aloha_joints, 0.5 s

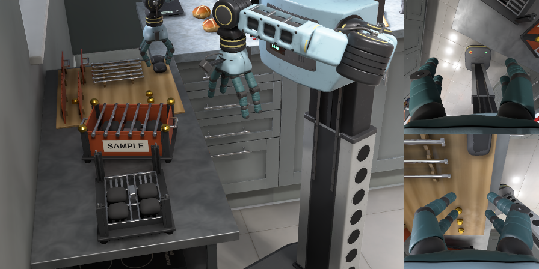R joints 75 129 -94 111 -86 72 5, 189 -590 103, 0 0 -100, -91 42 0, 52, tips 19 -34 131, 19 34 131, -19 34 131, -19 -34 131. L joints 111 40 -88 111 -69 98 -17, 397 108 296, 0 0 -100, 0 -100 0, 112, tips 19 66 131, 19 -66 131, -19 -66 131, -19 66 131. Torso joints 792. Base. Camera 1172 1101 960, -48 -71 -51, -81 58 -4
[1.943, 0.691, -1.543, 1.936, -1.204, 1.711, -0.294, 1.00, 0.019, 0.066, 0.131, 0.019, -0.066, 0.131, -0.019, -0.066, 0.131, -0.019, 0.066, 0.131, 1.302, 2.254, -1.641, 1.931, -1.504, 1.250, 0.093, 0.47, 0.019, -0.034, 0.131, 0.019, 0.034, 0.131, -0.019, 0.034, 0.131, -0.019, -0.034, 0.131, 0.792, 0.000, 0.000, 0.000]

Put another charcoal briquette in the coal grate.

[1.943, 0.691, -1.543, 1.935, -1.204, 1.712, -0.295, 1.00, 0.019, 0.066, 0.131, 0.019, -0.066, 0.131, -0.019, -0.066, 0.131, -0.019, 0.066, 0.131, 1.350, 2.226, -1.780, 1.564, -1.430, 1.186, -0.270, 0.47, 0.019, -0.034, 0.131, 0.019, 0.034, 0.131, -0.019, 0.034, 0.131, -0.019, -0.035, 0.131, 0.791, 0.000, 0.000, 0.000]
